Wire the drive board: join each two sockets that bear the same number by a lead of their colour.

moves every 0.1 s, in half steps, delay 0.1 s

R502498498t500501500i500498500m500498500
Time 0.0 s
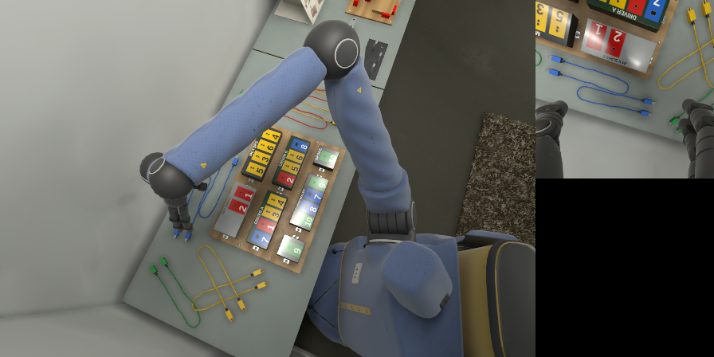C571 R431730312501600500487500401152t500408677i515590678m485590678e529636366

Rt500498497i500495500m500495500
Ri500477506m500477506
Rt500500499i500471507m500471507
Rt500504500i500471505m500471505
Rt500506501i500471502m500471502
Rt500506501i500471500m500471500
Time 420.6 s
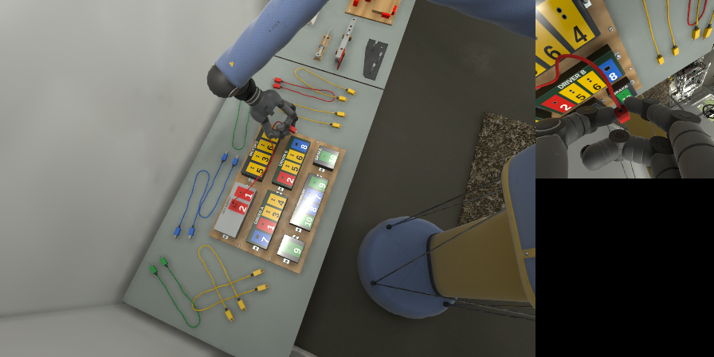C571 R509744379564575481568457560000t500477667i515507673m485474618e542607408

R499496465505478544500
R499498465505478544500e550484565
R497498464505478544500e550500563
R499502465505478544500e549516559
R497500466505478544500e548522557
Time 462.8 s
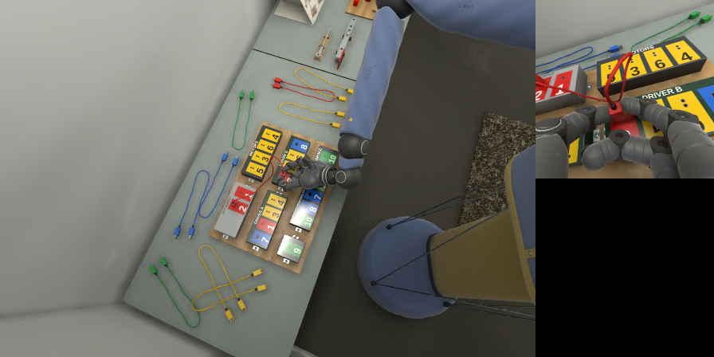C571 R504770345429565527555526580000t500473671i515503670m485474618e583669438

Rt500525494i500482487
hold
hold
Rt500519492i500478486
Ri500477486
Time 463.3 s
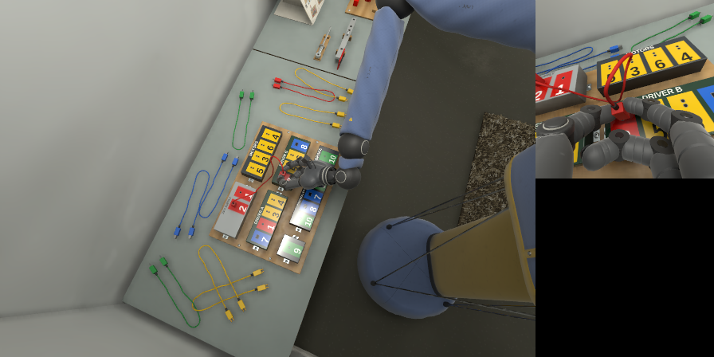C571 R504770345429565527555526580000t500479674i515507671m485474618e583669438

hold
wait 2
R502498498491500504500e504488509
R499498496483502506500e499472515
R500496498481502506500
R497494495485500505500
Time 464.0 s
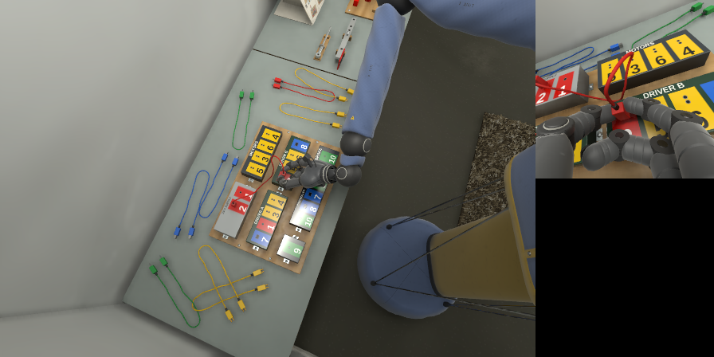C571 R504770345428566523555533577000t500479674i515507671m485474618e583666440

hold
hold
hold
R502498500498490500500
R502498502498482500500
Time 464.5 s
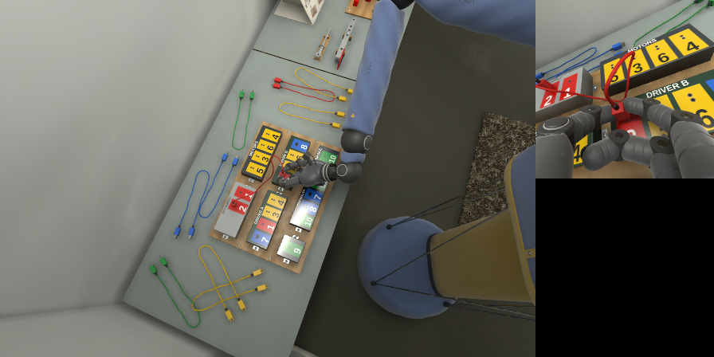C571 R504770344427566518554538575000t500479674i515507671m485474618e581662440

R503496504500478500500
R504498501500476500500
R504496501500476500500
R502496502500476500500
R502496502500476500500
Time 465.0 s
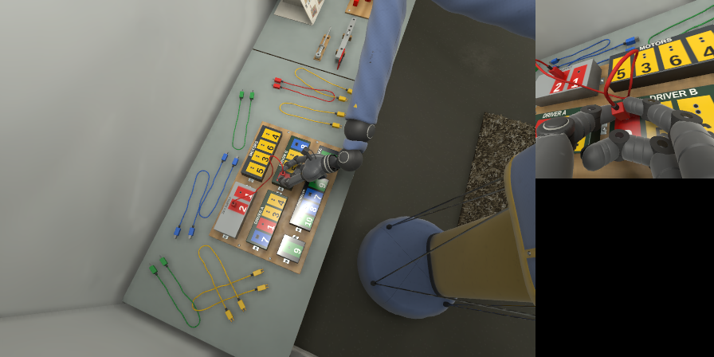C571 R504770345425566503537539584000t500479674i515507671m485474618e579651443

R502498502498478500500
R502498502498486500500
R502496500
R502496498
hold
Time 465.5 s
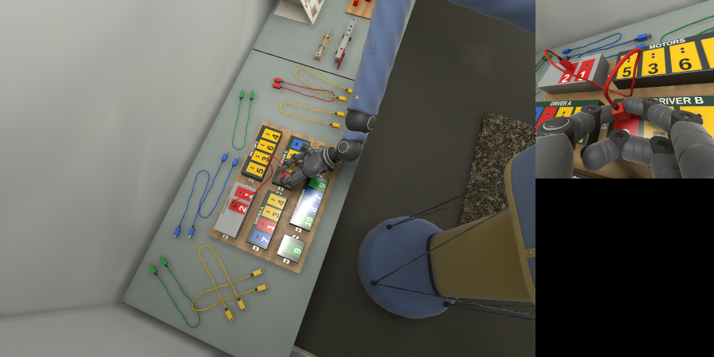C571 R504770345425566493526539588000t500479674i515507671m485474618e582647447

hold
R499500496502502502500
R499502496
R499504494502502502500
R499502496
R499502496
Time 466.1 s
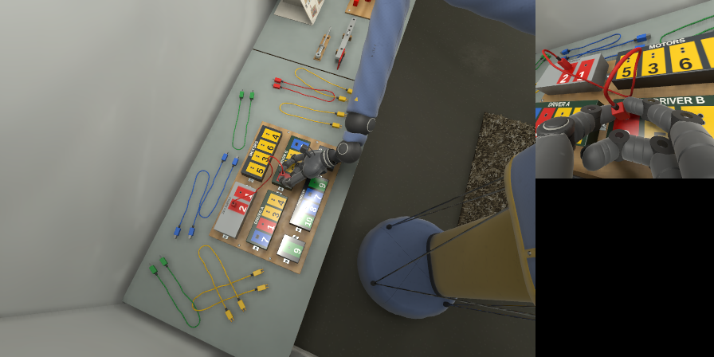C571 R503771345424565495527539588000t500479674i515507671m485474618e581648446

R502502498
R502502498
R502502498
hold
hold
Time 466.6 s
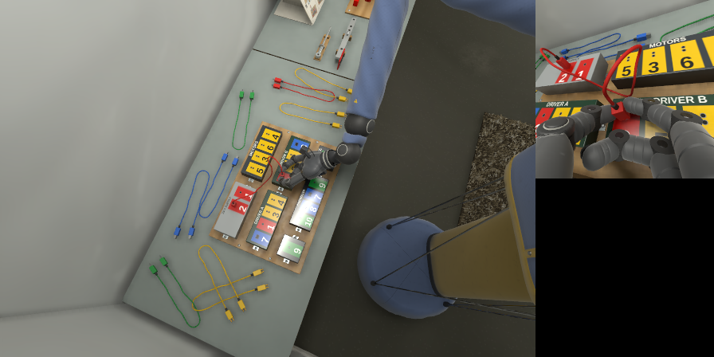C571 R503772345424565495527538588000t500479674i515506670m485474618e581649445

hold
R502504498
R502510498
R502512498
R502514498
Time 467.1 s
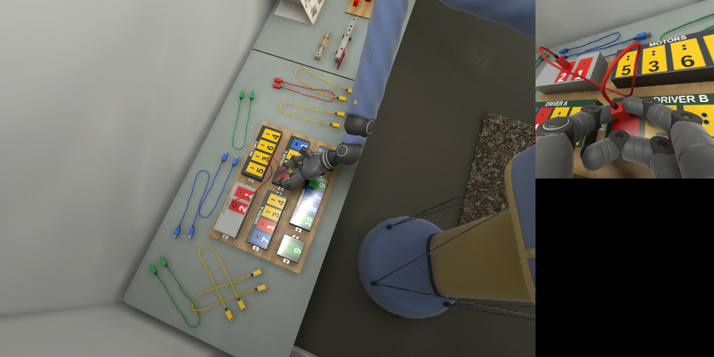C571 R503773345424565495527538588000t500478674i515506670m485474618e580649445

R502518498
R502520500
R502518500
hold
hold
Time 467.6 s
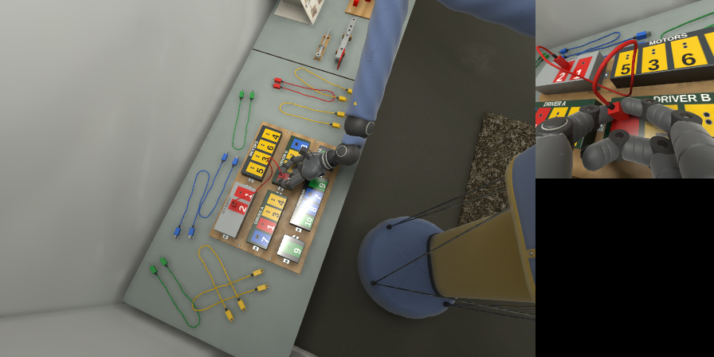C571 R502774345424565495527539588000t500477674i515504667m485474618e580650444

hold
R506506499
R508500498
R505500497
hold
hold
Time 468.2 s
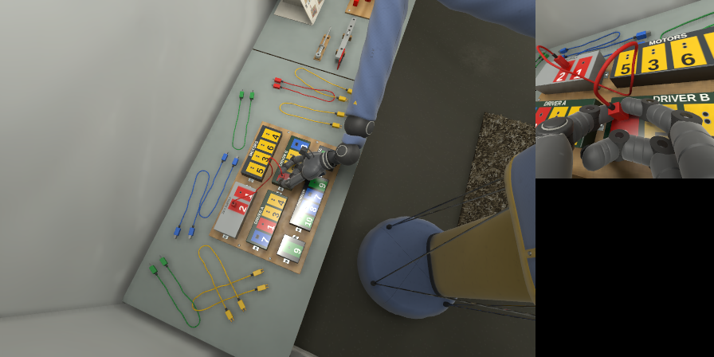C571 R503774345424565495527539588000t500477674i515504668m485474618e580650444

hold
hold
hold
R504502499
R502502502
R503502504
